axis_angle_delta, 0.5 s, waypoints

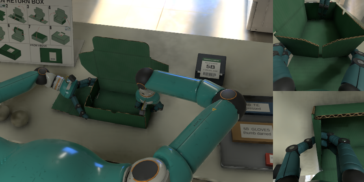R 537 -116 34, 21 3 -98, 0 100 3, 4, tips 0 -11 141, 12 10 143, -12 10 143. L 550 116 25, 2 -91 -42, -100 1 -7, 126, tips 0 92 134, 12 -85 139, -12 -80 141. Base. Camera -245 -333 1061, 63 21 -75, 25 -97 -6

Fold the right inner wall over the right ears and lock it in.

right position: -0.1 -0.3 -0.1; rotation: 0.97 0.06 0.24 5.9; gripper: 0.0; thumb: 0.0 1.9 -0.8; index: 0.0 -1.6 -0.6; middle: 0.0 -1.7 -0.8
left position: -0.1 -0.1 -0.2; rotation: -0.02 0.99 -0.12 1.2; thumb: 0.0 -2.0 0.9; index: 0.0 0.4 0.2; middle: 0.0 3.0 0.8
base: 0.0 0.0 0.0
